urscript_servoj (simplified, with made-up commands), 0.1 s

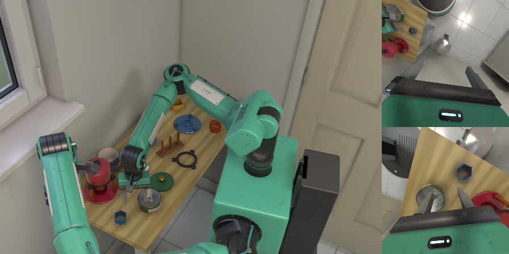R joints 94 33 -110 116 -92 69 -29, 475 -85 875, -3 8 -100, 93 38 0, 62. L joints 126 43 -104 98 -62 98 -125, 551 219 1201, 0 0 -100, 0 100 0, 110. Torso joints 614. Base. Camera 59 893 2193, 16 -73 -67, -97 -26 4
right: servoj([1.6489, 0.5688, -1.9135, 2.0234, -1.6037, 1.2002, -0.5144])
right: rq_move(112)
left: servoj([2.2047, 0.7434, -1.8076, 1.7188, -1.0889, 1.7053, -2.1885])
left: rq_move(0)
set_torso([0.614])
set_base([0.000, 0.000, 0.0000])

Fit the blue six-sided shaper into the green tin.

right: servoj([1.6384, 0.4507, -1.9053, 1.9167, -1.6049, 1.2330, -0.4666])
left: servoj([2.2058, 0.7443, -1.8070, 1.7211, -1.0881, 1.7051, -2.1868])
set_base([0.000, 0.000, -0.0003])
